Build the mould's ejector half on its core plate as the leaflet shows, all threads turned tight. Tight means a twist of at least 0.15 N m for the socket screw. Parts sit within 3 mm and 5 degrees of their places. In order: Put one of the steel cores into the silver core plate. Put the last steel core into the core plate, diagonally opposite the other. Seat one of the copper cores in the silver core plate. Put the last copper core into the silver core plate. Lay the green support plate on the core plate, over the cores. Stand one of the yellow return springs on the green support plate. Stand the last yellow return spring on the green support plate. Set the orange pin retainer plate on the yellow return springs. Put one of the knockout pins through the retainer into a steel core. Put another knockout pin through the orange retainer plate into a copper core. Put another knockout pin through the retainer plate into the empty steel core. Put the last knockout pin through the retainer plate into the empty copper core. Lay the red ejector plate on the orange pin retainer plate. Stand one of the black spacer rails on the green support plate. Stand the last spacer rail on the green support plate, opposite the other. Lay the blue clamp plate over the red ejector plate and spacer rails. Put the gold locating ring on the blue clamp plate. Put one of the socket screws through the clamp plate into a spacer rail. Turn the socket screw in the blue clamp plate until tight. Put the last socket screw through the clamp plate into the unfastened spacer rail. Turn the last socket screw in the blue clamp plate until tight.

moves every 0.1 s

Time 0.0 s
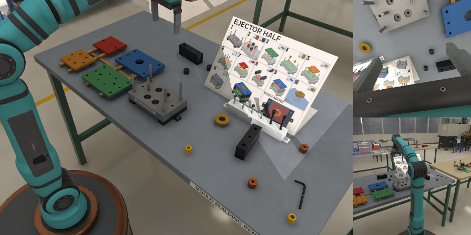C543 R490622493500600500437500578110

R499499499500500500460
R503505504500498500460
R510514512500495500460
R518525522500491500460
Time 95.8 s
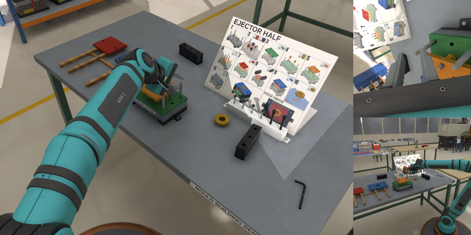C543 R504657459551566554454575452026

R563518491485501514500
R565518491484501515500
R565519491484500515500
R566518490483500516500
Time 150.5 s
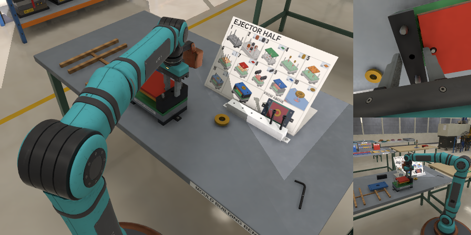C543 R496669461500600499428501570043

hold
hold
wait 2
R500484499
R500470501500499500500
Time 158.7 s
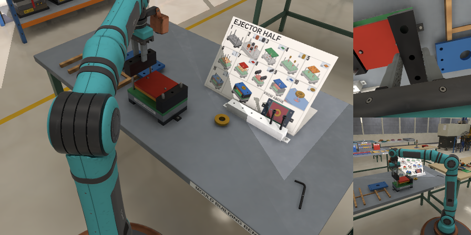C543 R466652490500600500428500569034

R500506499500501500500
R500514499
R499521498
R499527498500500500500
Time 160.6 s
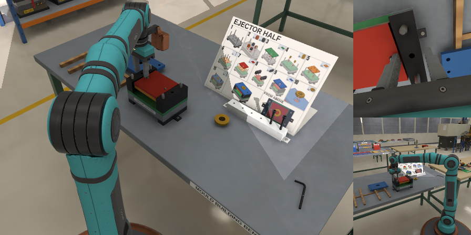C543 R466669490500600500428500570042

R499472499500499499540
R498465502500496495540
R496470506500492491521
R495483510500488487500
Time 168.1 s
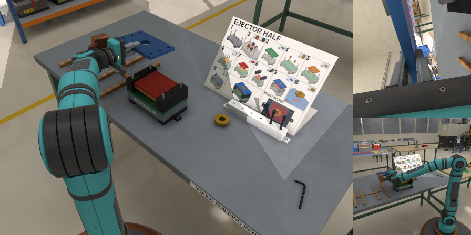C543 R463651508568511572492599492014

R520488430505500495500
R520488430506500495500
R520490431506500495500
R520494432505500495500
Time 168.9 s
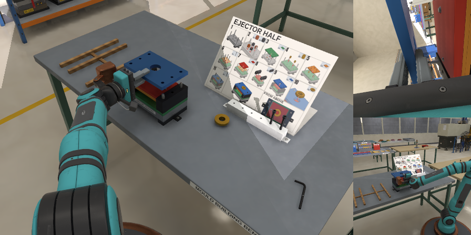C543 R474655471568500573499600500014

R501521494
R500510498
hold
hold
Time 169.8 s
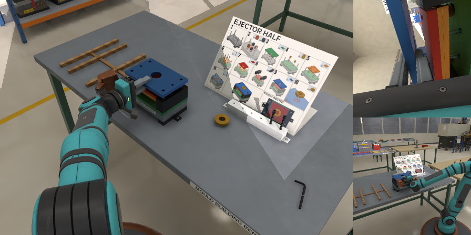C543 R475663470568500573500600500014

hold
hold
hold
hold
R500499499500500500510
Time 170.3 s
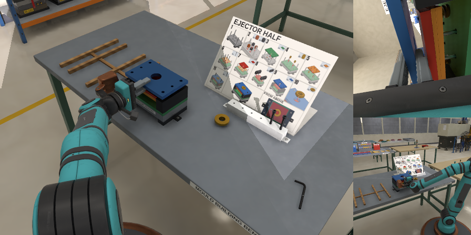C543 R475664470569500573500600500014

R500499499500500500506
R500498499
R500497499501500499500
hold
hold
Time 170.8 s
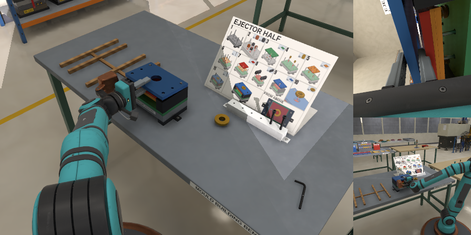C543 R475664469569501573500600500021

R493497493
R487497486
R482497480
R481498479
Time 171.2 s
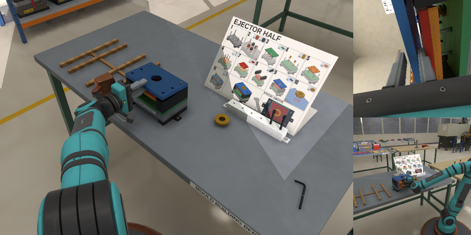C543 R471664466569500573500600500021

R486498484
hold
hold
hold
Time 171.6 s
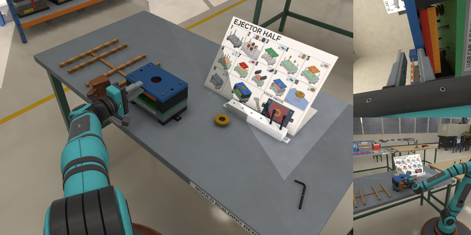C543 R469664463569500573500600500020

hold
hold
hold
R498500500
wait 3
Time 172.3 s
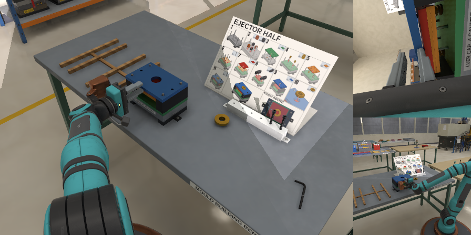C543 R468664463569500573500600500020

hold
R499489499497501504540
R500478499494502508540
R502466499490502513540
R504461498487503516527
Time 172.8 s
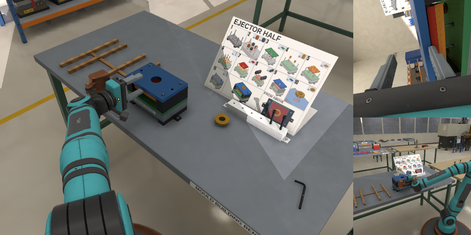C543 R469659463570508571493600495063

R509463497485503519500
R514469496484503520500
R523479495484503520500
R530487495485503520500
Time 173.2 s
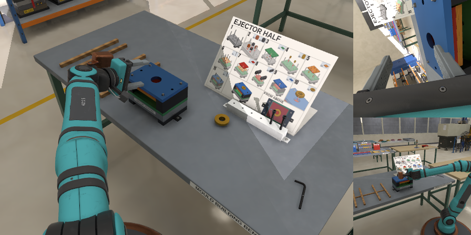C543 R472649462568532566474595480072

R538497494485503519500
R544503493485503519500
R548508493485503519500
R550510493485503520500
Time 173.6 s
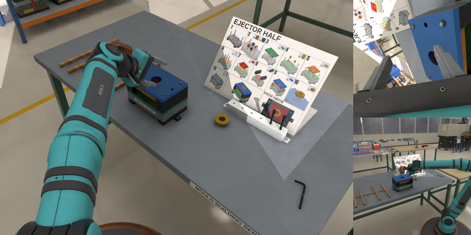C543 R487649460559560554452580464072

R551512492485503520500
R551511492485503520500
R551511491484504519500
R550511492484504519500
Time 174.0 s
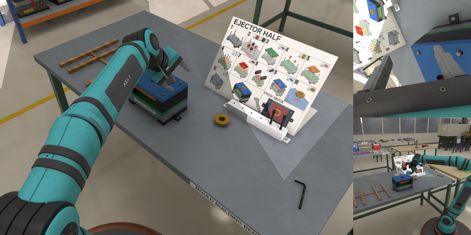C543 R504653458545580540434560454072

R550511491484504519500
R550510491484503519500
R550510491484503519500
R550510491484504519500
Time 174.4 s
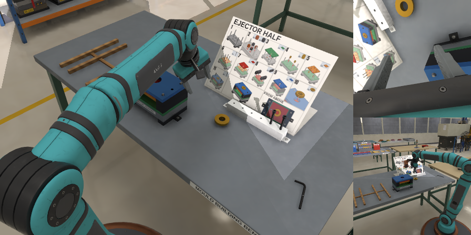C543 R521657455527594523422535448072

R550515491484504519500
R549522491485504519500
R541537492487503516500
R532551493490502512500
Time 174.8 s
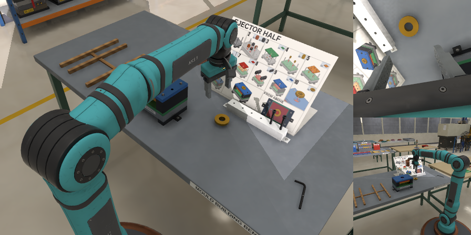C543 R537664453506600506415509448072

R519561495493501507500
R509563496
R502555498
R500543498
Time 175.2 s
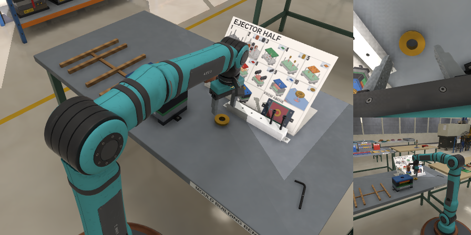C543 R542684452500600500414500448072

R499526499
hold
hold
hold
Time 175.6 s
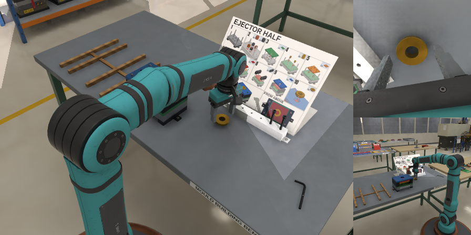C543 R542690452500600500414500448072

R500499499
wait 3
R500498499
hold
hold
R500504499
R500508499
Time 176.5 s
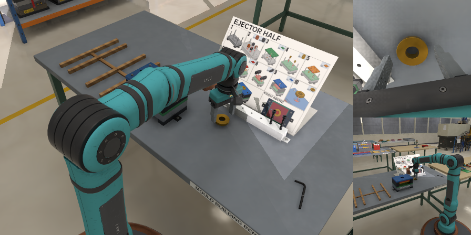C543 R542691452500600500414500448072

R500512499
R500511499
hold
R500503499
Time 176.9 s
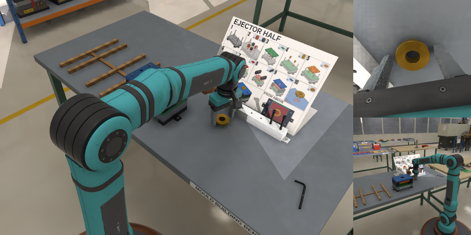C543 R542695452500600500414500448072

hold
hold
hold
R499499499500500500460
R499499499500500500460
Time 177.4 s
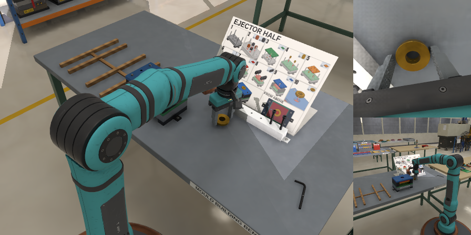C543 R542695452500600500414500448062

R499499499500500500460
R500499499500500500490
R499499499500500500490
R499499499500500500490
R499496499
R500484499500501500500
R500469499
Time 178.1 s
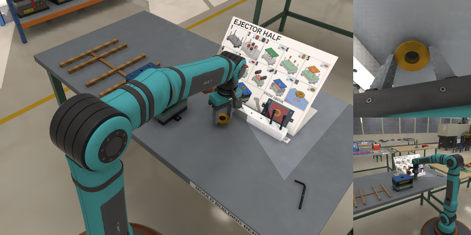C543 R542693452500600500414500449055

R500450499
R499437499500502500500
R498430499
R495429500500502500500
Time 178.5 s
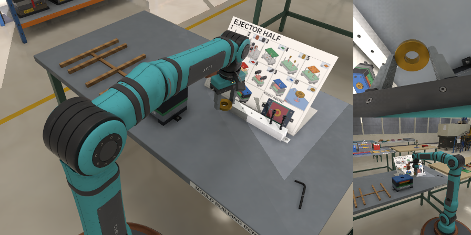C543 R542676452500600500413500450055

R484434505500502500500
R471442510
R455459516500502500500
R443475520
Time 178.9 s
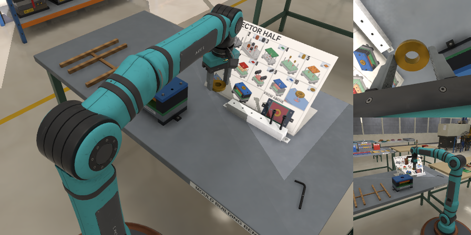C543 R532656456501600500412500452055

R436487523500502501500
R434494524
R433497524501502501500
R432498524
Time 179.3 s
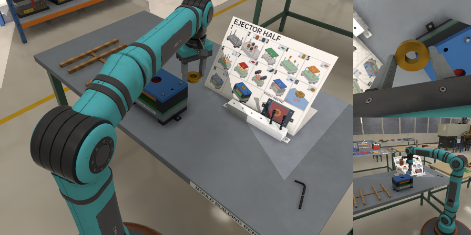C543 R511654464500600500411500454055

R432498524501502500500
R433499524
R436504523500502501500
R441509521
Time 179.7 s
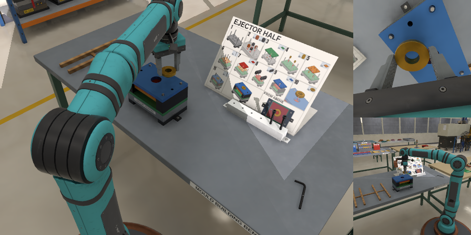C543 R490655472501600500410500455055

R457517515
R474521508
R489518503
R496510500
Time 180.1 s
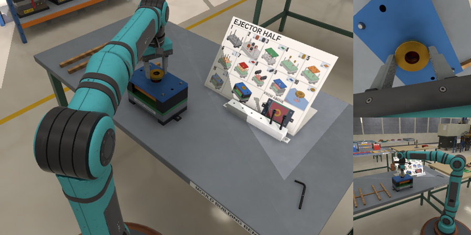C543 R481660475500600500410500456055

hold
hold
hold
R499500499500500499500
R499502499
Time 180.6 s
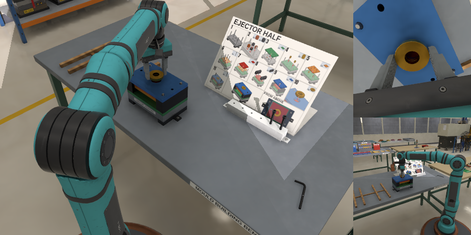C543 R481662475500600500410500456055

R499506499
R499509499
hold
hold
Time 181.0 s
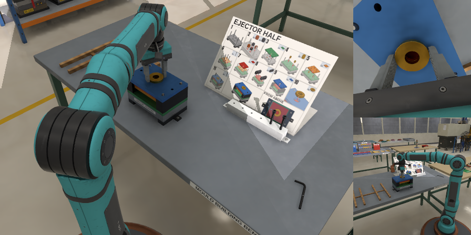C543 R481665475501600499410500456055

R500500498
hold
hold
hold
R499499499500500500511
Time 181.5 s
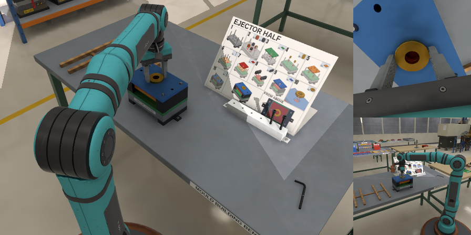C543 R481665475500600500410500456055

hold
hold
hold
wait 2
R500484499
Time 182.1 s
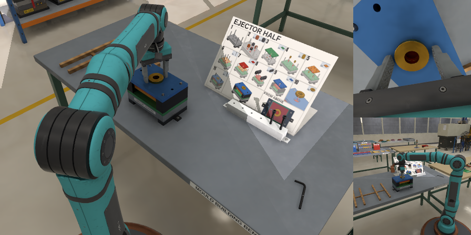C543 R480665475500600499410500456066

R503471498
R516466493500499500500
R532472486500497500500
R549486480500496500500
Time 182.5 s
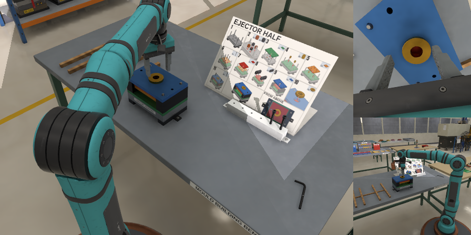C543 R485656474500600499411500455066

R559497477500495500500
R564505475500494500500
R566508474500494499500
R566509474500494499500
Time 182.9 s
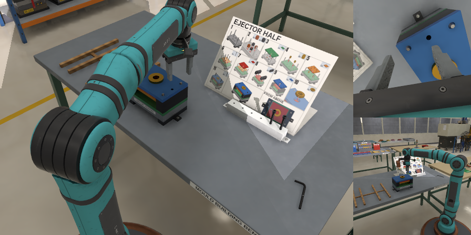C543 R502656468500600500413499450066

R566509474500494499500
R567510474500494500500
R567510473500494500500
R567510473500494499500
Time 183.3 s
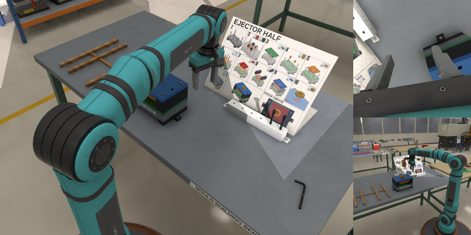C543 R526660459499600500417500444066

R567510474500494499500
R567510474500494499500
R567510474500494499500
R567510474500494499500
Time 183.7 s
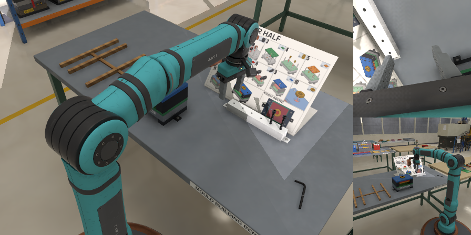C543 R548663451500600500421500438066

R567510474500494499500
R567510474499494500500
R567511474499494500500
R565510475500494500500
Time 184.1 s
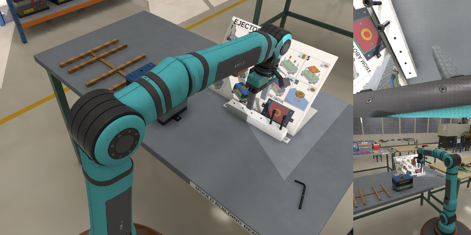C543 R570667443499600500426500433066

R560510477500494499500
R551507480500495499500
R539506484
R525503490500498499500
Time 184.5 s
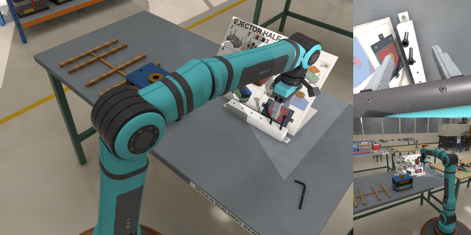C543 R588670436499600500430500429066

hold
hold
hold
hold
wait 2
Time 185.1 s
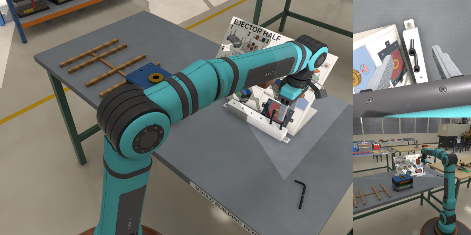C543 R591671435500600500430500428066

R498499500
hold
hold
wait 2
R500507500500500500460
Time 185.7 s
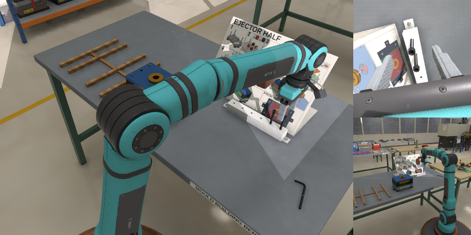C543 R591671435500600500430500428066

R500514500
R499514500
R499508499
hold
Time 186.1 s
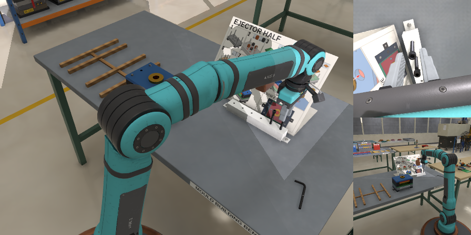C543 R591675435500600500430500428026

hold
hold
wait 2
R499499500500500500474
hold
